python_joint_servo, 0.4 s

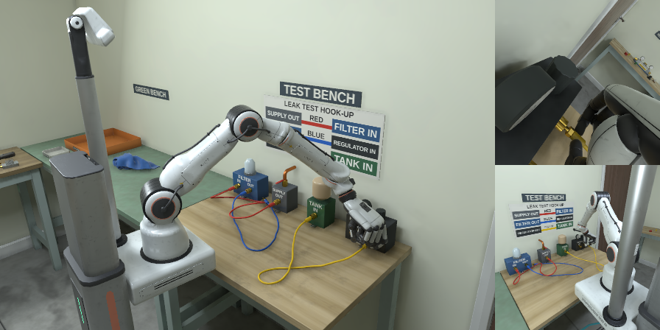R joints 18 47 83 -64 51 78, 687 -324 39, -8 -2 -100, 25 -97 0, 0, tips 26 50 154, 27 80 156, 9 64 89, -14 61 79, -31 59 73. Torso joints 531. Base. Camera -395 -1084 874, 55 75 -37, 80 -60 -3
arm.servo_j([0.319, 0.812, 1.457, -1.126, 0.892, 1.365])
arm.gripper.move(0.000)
arm.move_thumb(0.026, 0.050, 0.154)
arm.move_index(0.027, 0.080, 0.156)
arm.move_middle(0.009, 0.064, 0.089)
arm.move_ring(-0.014, 0.061, 0.079)
arm.move_little(-0.031, 0.059, 0.073)
torso.move(0.531)
base.move(0.000, 0.000, 0.000)

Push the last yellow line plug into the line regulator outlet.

arm.servo_j([0.315, 0.819, 1.441, -1.122, 0.900, 1.354])
arm.move_thumb(0.028, 0.065, 0.147)
arm.move_index(0.029, 0.066, 0.148)
arm.move_ring(-0.015, 0.060, 0.079)
arm.move_little(-0.030, 0.059, 0.073)
